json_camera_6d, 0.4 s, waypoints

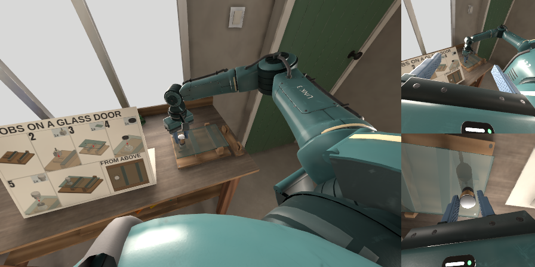R -86 21 599, 0 72 69, -79 43 -44, 39. L -337 58 30, 47 -47 75, 87 40 -29, 110. Base. Head -28 44. Camera 507, 0 -72 -69
{"right": {"position": [-0.086, 0.021, 0.599], "rotation": [0.616, 0.544, -0.569, -0.788, 0.426, -0.444], "gripper": 0.039}, "left": {"position": [-0.337, 0.058, 0.030], "rotation": [0.168, -0.786, -0.595, 0.868, 0.404, -0.289], "gripper": 0.110}, "base": [0.000, 0.000, 0.000], "head": [-0.491, 0.760]}

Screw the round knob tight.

{"right": {"position": [-0.085, 0.021, 0.599], "rotation": [1.000, 0.002, -0.003, -0.004, 0.694, -0.720], "gripper": 0.039}, "left": {"position": [-0.337, 0.059, 0.031], "rotation": [0.167, -0.786, -0.595, 0.868, 0.404, -0.289], "gripper": 0.110}, "base": [0.000, 0.000, 0.000], "head": [-0.488, 0.760]}
